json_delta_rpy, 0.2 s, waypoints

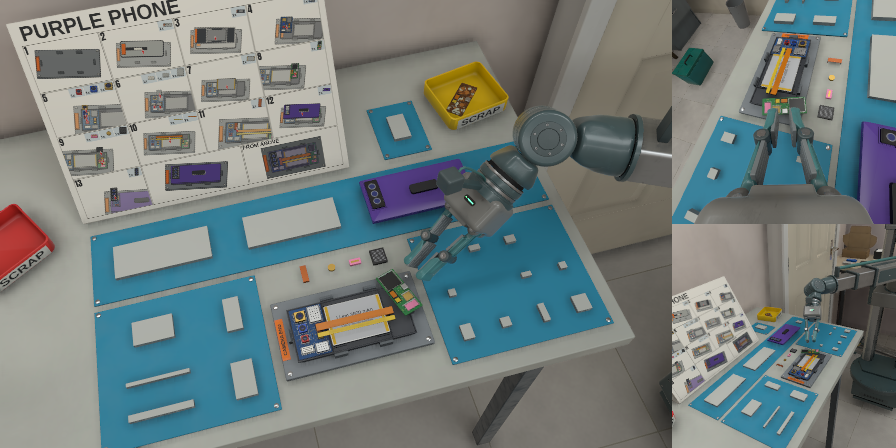R 824 -227 51, 74 28 -61, 30 -95 -9, 14. Base. Camera 1011 147 813, -10 -52 -85, -97 24 -4

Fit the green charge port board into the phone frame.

{"arm": {"position": {"x": 16.8, "y": 4.8, "z": -7.0}, "rotation": {"roll": -0.4, "pitch": -0.2, "yaw": 0.5}}, "base": {"forward": 0.0, "left": 0.1, "turn_left": 0.0}}
